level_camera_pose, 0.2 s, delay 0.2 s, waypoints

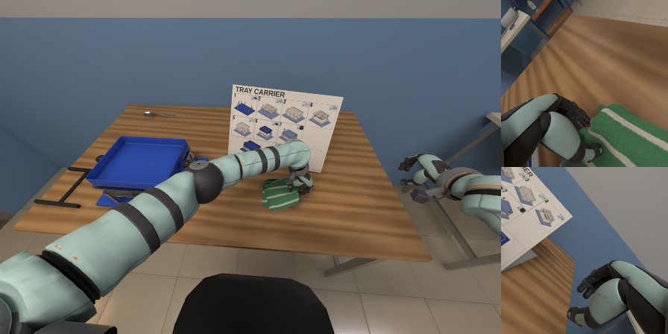R 416 372 268, 9 94 33, 25 -34 91, 25, tips 13 21 104, 18 58 105, 3 58 106. L 170 564 331, -30 96 2, -95 -30 7, 32, tips 13 -17 104, 18 -61 105, 4 -61 105. Base. Head 4 44. Camera 582, -1 78 62, 100 1 0
R604593317509594533525466591025t500500500i500500500m500500500 L543641333470596502405470507032t500500500i500500500m500500500 B500500500 E500500

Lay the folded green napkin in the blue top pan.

R604593317509594533524466591025i500501500m500501500 L544641333474596501404474507032t500501500i501499500 B500499500 E499500
